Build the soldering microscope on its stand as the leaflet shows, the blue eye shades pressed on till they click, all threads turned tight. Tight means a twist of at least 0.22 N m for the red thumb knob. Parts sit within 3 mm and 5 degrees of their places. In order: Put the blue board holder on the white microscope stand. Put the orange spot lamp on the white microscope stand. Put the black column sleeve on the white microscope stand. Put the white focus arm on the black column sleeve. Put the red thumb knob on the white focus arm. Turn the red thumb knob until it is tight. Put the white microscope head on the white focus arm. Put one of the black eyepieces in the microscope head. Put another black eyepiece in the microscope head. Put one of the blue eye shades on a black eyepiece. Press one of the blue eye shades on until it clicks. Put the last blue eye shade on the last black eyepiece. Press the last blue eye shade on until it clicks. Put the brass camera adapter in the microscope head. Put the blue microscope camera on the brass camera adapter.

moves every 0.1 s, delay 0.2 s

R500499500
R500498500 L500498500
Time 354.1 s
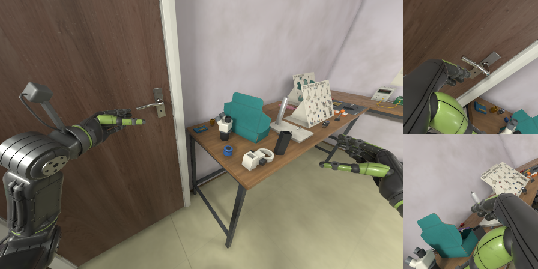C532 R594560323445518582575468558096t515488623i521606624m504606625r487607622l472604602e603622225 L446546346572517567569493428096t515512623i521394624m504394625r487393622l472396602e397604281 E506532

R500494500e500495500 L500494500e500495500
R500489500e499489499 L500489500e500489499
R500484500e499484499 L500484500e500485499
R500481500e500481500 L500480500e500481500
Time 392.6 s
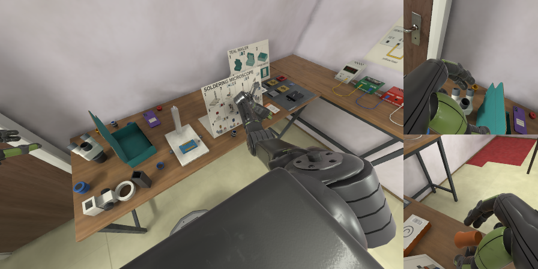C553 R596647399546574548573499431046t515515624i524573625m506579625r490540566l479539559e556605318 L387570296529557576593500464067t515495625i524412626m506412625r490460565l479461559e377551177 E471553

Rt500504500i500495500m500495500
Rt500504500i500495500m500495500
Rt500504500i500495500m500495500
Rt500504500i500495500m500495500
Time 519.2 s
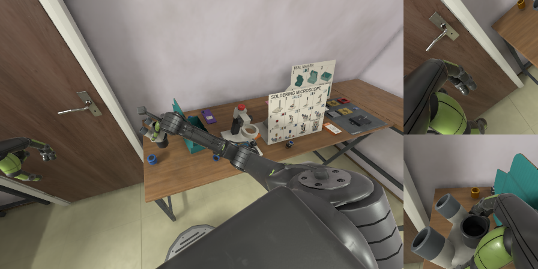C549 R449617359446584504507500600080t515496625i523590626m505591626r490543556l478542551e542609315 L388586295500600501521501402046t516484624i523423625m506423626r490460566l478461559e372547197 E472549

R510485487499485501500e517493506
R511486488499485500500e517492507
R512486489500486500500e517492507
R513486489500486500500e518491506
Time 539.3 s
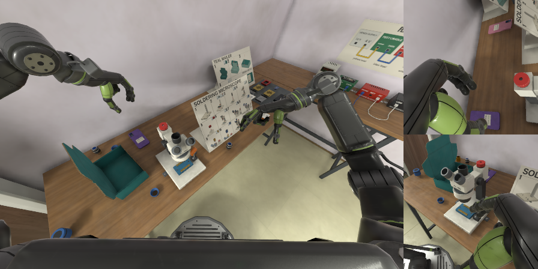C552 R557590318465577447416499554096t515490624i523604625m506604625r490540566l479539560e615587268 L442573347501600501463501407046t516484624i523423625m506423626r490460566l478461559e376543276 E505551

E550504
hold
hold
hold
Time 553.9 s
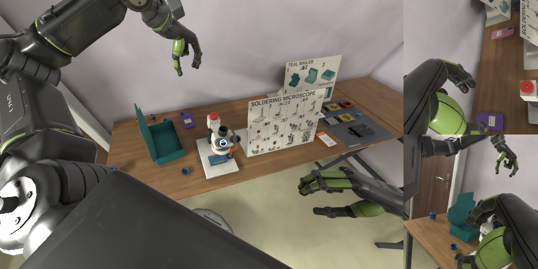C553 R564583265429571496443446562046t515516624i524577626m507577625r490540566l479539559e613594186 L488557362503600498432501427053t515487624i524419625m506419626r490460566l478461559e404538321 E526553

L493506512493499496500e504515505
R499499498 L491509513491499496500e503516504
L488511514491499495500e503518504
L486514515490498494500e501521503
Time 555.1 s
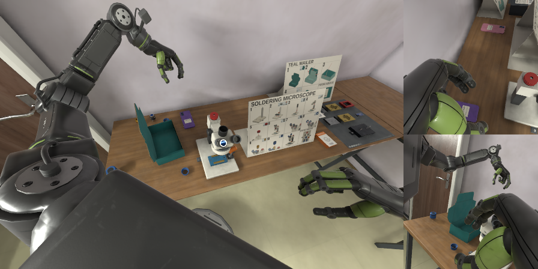C553 R564583265429571496443446562046t515516624i524577626m507577625r490540566l479539559e614594186 L470577378529587459437485424053t515487624i524419625m506419626r490460566l478461559e406563321 E526553

L474523502492496494500e497516492
L476521500493496495500e496513492
L478517498495497496500e496510493
L482513497496497496500e497509494
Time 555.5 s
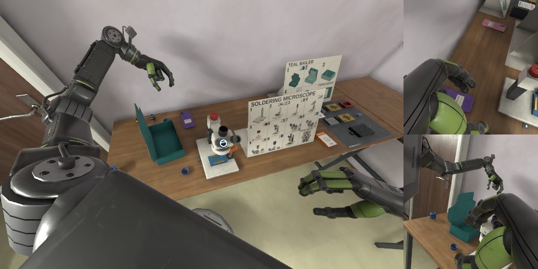C553 R564583265430571496443446562046t515516624i524577626m507577625r490540566l479539559e614594186 L458588380540577450440481422053t515487624i524419625m506419626r490460566l478461559e404571318 E526553

L487510498497497497500e498507495
L491507498498498499500e499505497
L495503498e500503499
L499500498500500500500
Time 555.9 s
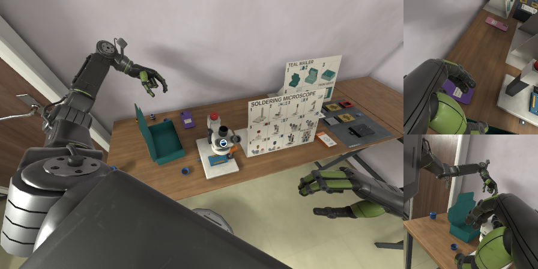C553 R564583265430571496443446562046t515516624i524577626m507577625r490540566l479539559e614594186 L450594380548570447442480421053t515487624i524419625m506419626r490460566l478461559e402575315 E526553

hold
hold
hold
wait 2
L501499499
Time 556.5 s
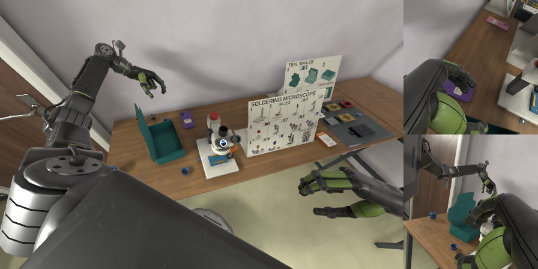C553 R564583265429571496443446562046t515516624i524577626m507577625r490540566l479539559e614594186 L449595380548570447443479421053t515487624i524419625m506419626r490460566l478461559e402576315 E526553

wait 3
L500499501
L498502505502497500500
L494507512505494500500e502507498
L489512519507490500500e505514498
L484517524509487500500e506518496
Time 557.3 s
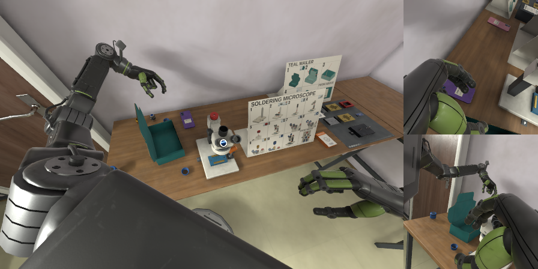C553 R564583265429571496443446562046t515516624i524577626m507577625r490540566l479539559e614594186 L448596381549570449444480419053t515487624i524419625m506419626r490460566l478461559e402576315 E526553

L477522526510484500500e506521494
L469527525509482501500e506522492
L463532521508481503500e505522490
L459535516507481504500e505522488
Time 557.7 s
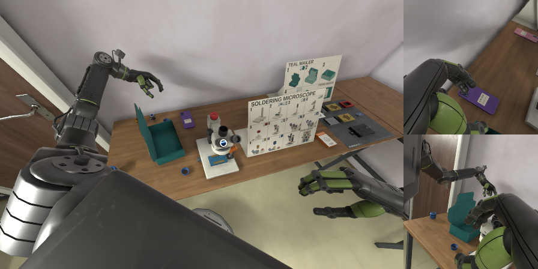C553 R564583265429571496443446562046t515516624i524577626m507577625r490540566l479539559e614594186 L441604392557576468461491408053t515487624i524419625m506419626r490460566l478461559e405583313 E526553

L458534510505482505500e504520488
L462532504503485505500e503517489
L470525500502489504500e502513491
L481515498501493503500e501508494
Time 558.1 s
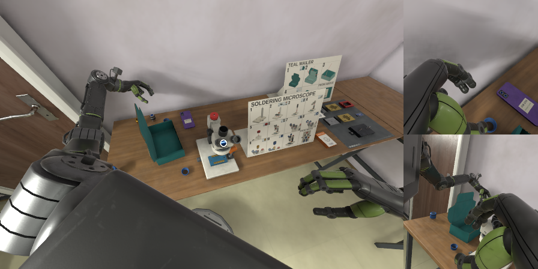C553 R564583265430571496443446562046t515516624i524577626m507577625r490540566l479539559e614594186 L424619401559581492488499401053t515487624i523419625m506419626r490460566l478461559e407593308 E526553

L491506498
L498500499500499501500
hold
hold
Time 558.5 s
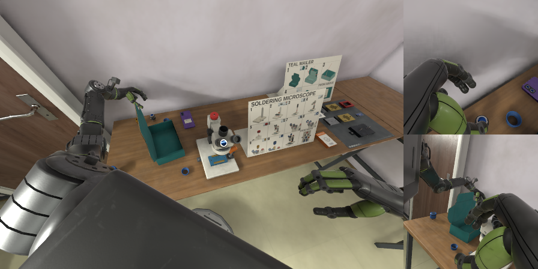C553 R564583265430571496443446562046t515516624i524577626m507577625r490540566l479539559e614594186 L415628401556583500499500400053t515487624i523419625m506419626r490460566l478461559e408596306 E526553

L500509499
L500520499
L501528499
L501530499
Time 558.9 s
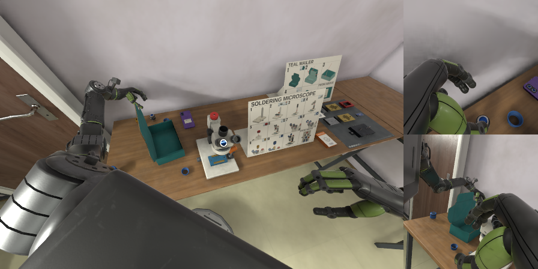C553 R564583265429571496443446562046t515516624i524577626m507577625r490540566l479539559e614594186 L414629401555583500500500400053t515487624i523419625m506419626r490460566l478461559e408597306 E526553

L501526499501500500500
L501519499
L500509499
hold
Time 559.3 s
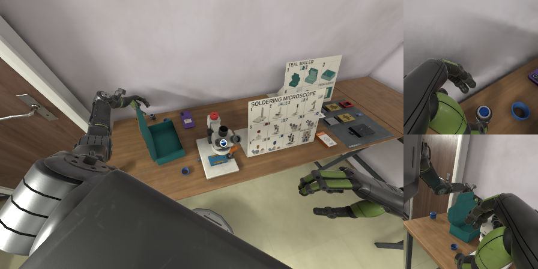C553 R564583265429571496443446562046t515516624i524577626m507577625r490540566l479539559e614594186 L414641401556583500499500400053t515487624i523419625m506419626r490460566l478461559e412599307 E526553

hold
L504506498t500494500i500505500m500505500
L507515498
L509519497t500494500i500505500m500506500
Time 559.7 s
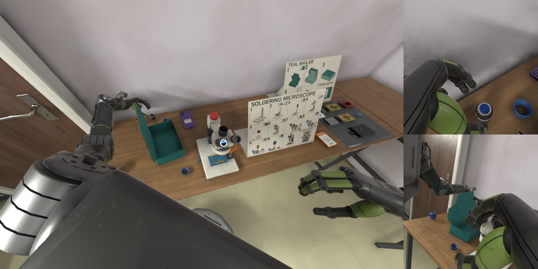C553 R564583265429571496443446562046t515516624i524577626m507577625r490540566l479539559e614594186 L414645401556583500499501400053t515487624i523419625m506419626r490460566l478461559e412599307 E526553

L508516498500499500500t500496500i500504500m500506500
L507514498t500496500i500504500m500506500
L506511499t500496500i500504500m500506500
L504505499t500496500i500504500m500506500
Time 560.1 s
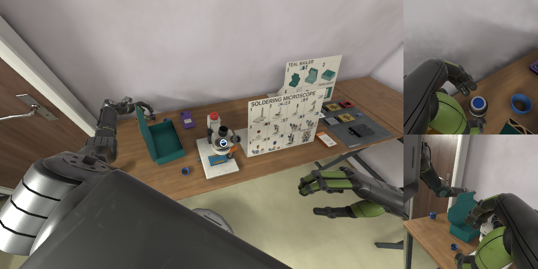C553 R564583265429571496443446562046t515516624i524577626m507577625r490540566l479539559e614594186 L418653400556583500500500400040t515481624i523425625m506426626r490460566l478461559e415601307 E526553

Lt500496500i500504500m500506500
Lt500496500i500504501m500506500
Lt500501500i500504500m500500499
Li500505500
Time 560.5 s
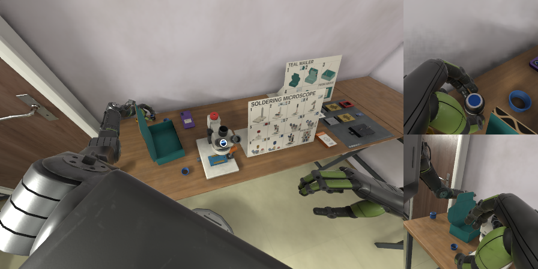C553 R564583265429571496443446562046t515516624i524577626m507577625r490540566l479539559e614594186 L419656400556583500500500400030t515477625i523430625m506433626r490460566l478461559e417602307 E526553

Li500506500
Lt500497500i500501500m500501500
Lt501491498i500501499m500503499r500500499
L500497499t501488498i499502499m500504499r500500497l501500497
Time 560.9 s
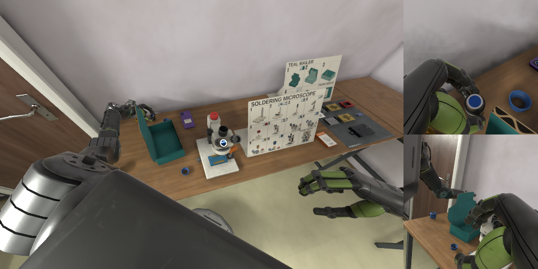C553 R564583265429571496443446562046t515516624i524577626m507577625r490540566l479539559e614594186 L419656400556583500500500400029t515478625i524435626m506433625r490460566l478461559e417602307 E526553

L500487499i499504499m500505499
L500475499t500489498i499506498m500506498r500500497
L500463499r500500497l501500498
L500455499l500500498
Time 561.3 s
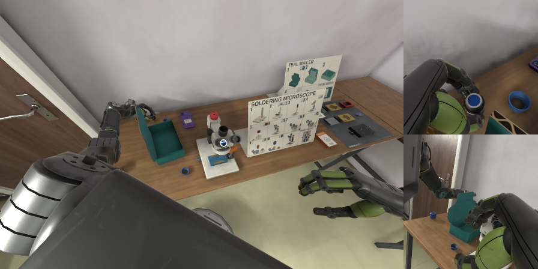C553 R564583265429571496443446562046t515516624i524577626m507577625r490540566l479539559e614594186 L419656400556583500500500400026t515475624i524434626m506434625r490460564l479461557e416602307 E526553

L500449500t501487497i499506499m499506498r500500497l500500498
L500448500t501485496i499507498m499507497l500500498
L500447500t501484496r500499497l500499498
L501448499500501500500l500499498
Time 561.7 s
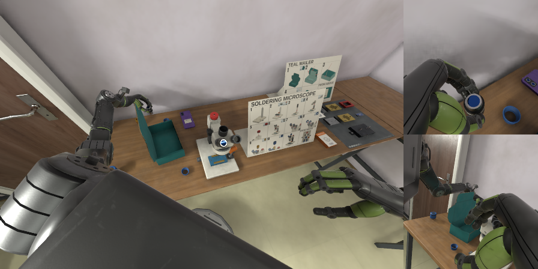C553 R564583265429571496443446562046t515516624i524577626m507577625r490540566l479539559e614594186 L419636401555583501500501400026t515475624i523435625m506434625r491460560l479460554e411601304 E526553

L506448496500503501500t501485496
L512450491501505501500r499499499l500499499
L520455485502508502500
L527461479502510504500
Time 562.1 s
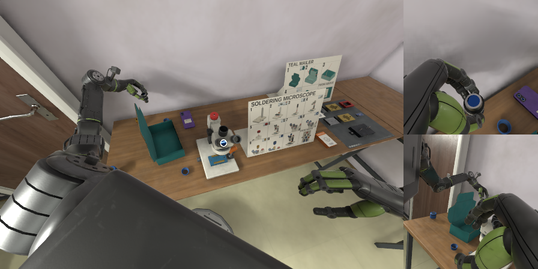C553 R564583265430571496443446562046t515516624i524577626m507577625r490540566l479539559e614594186 L421613401555584500498501400025t515475624i523435625m506434625r491459557l479459552e406595306 E526553

L534470474503512505500r500499499
L538478471503514505500
L540485469503516505500
L541490468503516505500
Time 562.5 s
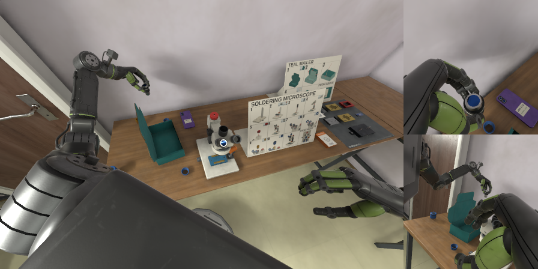C553 R564583265429571496443446562046t515516624i524577626m507577625r490540566l479539559e614594186 L430598394550586496487503401025t515475624i523435625m506434625r490458557l478459551e404593305 E526553

L541493467503516505500
L541493467503516505500
L541494467503516505500
L542493467503516505500
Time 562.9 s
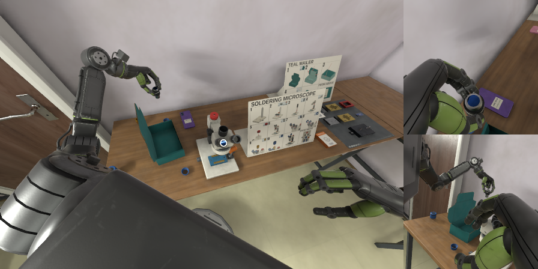C553 R564583265429571496443446562046t515516624i524577626m507577625r490540566l479539559e614594186 L449592379540591489461506408025t515475624i523435625m506434625r490458556l478459551e404594304 E526553

L542492468504515505500
L541493468504515506500
L541493467503516506500
L540492468503516505500
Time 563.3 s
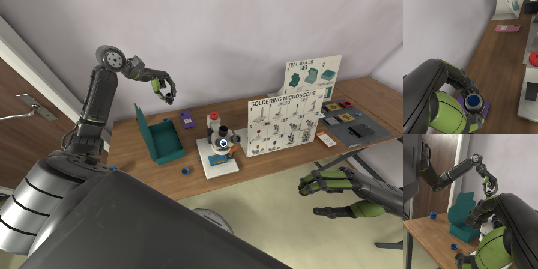C553 R564583265429571496443446562046t515516624i524577626m507577625r490540566l479539559e614594186 L465590366530594486442506418025t515475624i523435625m506434625r490458556l478459551e406594306 E526553

L541493467503516505500e522498519
L541493467503515505500e527499521
L541492467504515505500e529495523
L540492467504515505500e526487524
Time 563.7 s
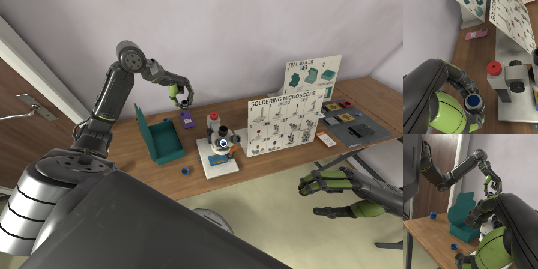C553 R564583265430571496443446562046t515516624i524577626m507577625r490540566l479539559e614594186 L485588351516598485422503437025t515475624i523435625m506434625r490458556l478459551e413593313 E526553

L540493467503515506500e529484524
L540493467503515505500e532482523
L540493468503516505500e534478523
L539494468503515505500e539480520
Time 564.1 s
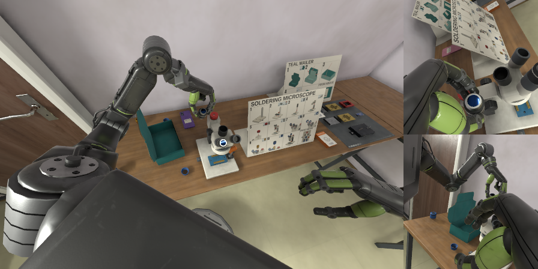C553 R564583265429571496443446562046t515516624i524577626m507577625r490540566l479539559e614593186 L503585336503599488410498457025t515475624i523435625m506434625r490458556l478459551e425588324 E526553

L540494467503515505500e544478518
L539496467504515505500e545478514
L534501471503514505500e541486508
L528507476502511504500t500485496r500499500e536498501
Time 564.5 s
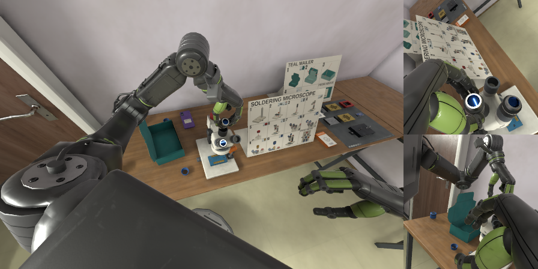C553 R564583265429571496443446562046t515516624i524577626m507577625r490540566l479539559e614594186 L521583323492600494403491479025t515475624i523435625m506434625r490458556l478459551e443578333 E526553

L517513485501507502500e520506498
L505515494
L499510498
hold
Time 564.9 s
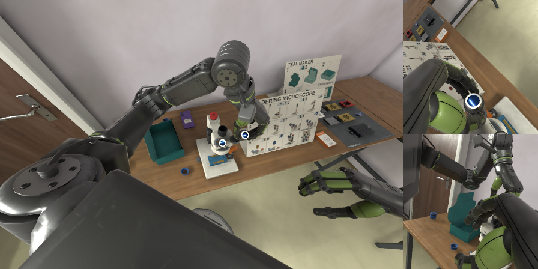C553 R564583265429571496443446562046t515516624i524577626m507577625r490540566l479539559e613594186 L533586313485599499401485495025t515475624i523435625m506434625r490457556l478459551e457575335 E526553

hold
hold
hold
hold
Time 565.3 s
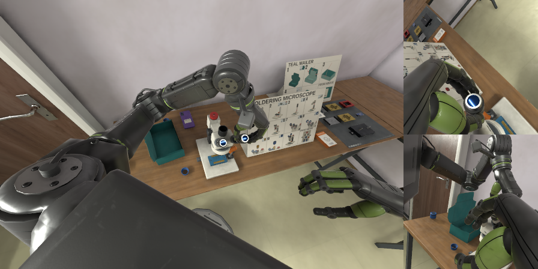C553 R564583265429571496443446562046t515516624i524577626m507577625r490540566l479539559e614593186 L534589312485599499401485496025t515475624i523435625m506434625r490457556l478459551e457577334 E526553

L498499501
L497499501
hold
hold
